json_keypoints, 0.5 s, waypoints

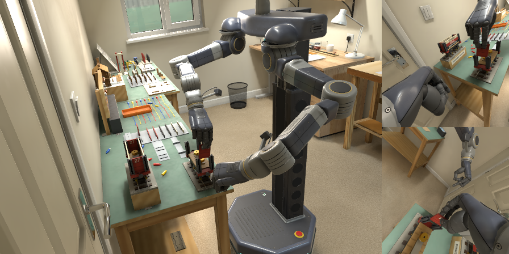R 418 256 180, 10 1 -100, -2 100 1, 0, tips 15 38 124, 24 53 125, 6 52 125, -10 43 56, -22 42 51. L 432 469 145, 2 -39 -92, -84 49 -23, 0, tips 21 -44 81, 17 -48 125, 6 -44 74, -10 -40 66, -22 -39 60. Base. Camera 692 1175 719, -22 -87 -43, -95 29 -11
{"right": {"points": [406.4, 255.4, 299.0, 418.4, 246.2, 179.5, 418.0, 266.2, 179.6], "thumb": [15.0, 37.9, 123.8], "index": [23.9, 52.7, 125.1], "middle": [5.6, 52.5, 124.7], "ring": [-10.1, 43.4, 55.8], "little": [-22.1, 42.0, 51.1]}, "left": {"points": [430.2, 515.9, 255.6, 423.9, 474.0, 142.9, 440.7, 464.1, 147.4], "thumb": [20.7, -44.3, 80.6], "index": [17.1, -48.0, 124.6], "middle": [5.8, -43.9, 74.2], "ring": [-10.1, -40.2, 66.2], "little": [-22.1, -39.0, 59.9]}, "base": [0.0, 0.0, 0.000]}

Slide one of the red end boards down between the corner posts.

{"right": {"points": [424.3, 255.1, 295.3, 425.5, 245.6, 175.2, 425.1, 265.6, 175.3], "thumb": [16.1, 47.4, 120.7], "index": [22.2, 48.7, 124.0], "middle": [5.4, 47.7, 122.2], "ring": [-10.2, 43.7, 55.5], "little": [-21.8, 42.0, 51.2]}, "left": {"points": [430.1, 515.8, 255.6, 423.8, 474.0, 142.9, 440.6, 464.1, 147.4], "thumb": [20.7, -44.4, 80.7], "index": [16.9, -48.2, 124.7], "middle": [5.8, -43.9, 74.1], "ring": [-9.5, -40.4, 65.9], "little": [-22.1, -39.1, 59.8]}, "base": [-0.1, -0.2, 0.000]}
